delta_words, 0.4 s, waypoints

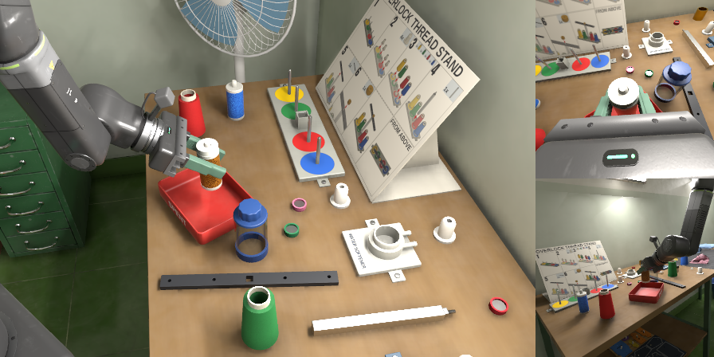R -94 588 677, 83 55 9, 10 1 -99, 39. Base. Camera 703, 0 68 73, 100 1 0

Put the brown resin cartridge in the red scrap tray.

R left 11 down 18 away 5 ccw 1 close 11 B500500500
